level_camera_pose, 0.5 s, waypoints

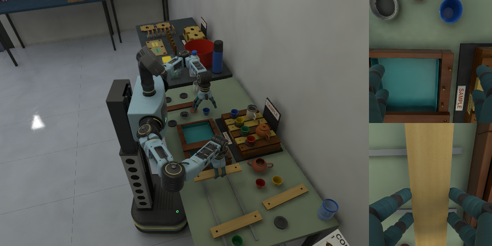R 120 1128 793, 0 100 -1, -24 1 97, 43, tips 19 -30 131, 19 29 131, -19 29 131, -19 -30 131. L 80 1066 1242, 0 100 0, 97 0 23, 112, tips 18 66 131, 19 -66 131, -19 -66 131, -19 66 131. Base. Camera 2072, -3 70 72, 100 4 0
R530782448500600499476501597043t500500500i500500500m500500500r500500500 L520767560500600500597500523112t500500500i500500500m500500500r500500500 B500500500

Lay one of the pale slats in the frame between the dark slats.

R523782481500600500474500597028t500507498i500485497m500486496r500515496 L520767561499600500597501522112
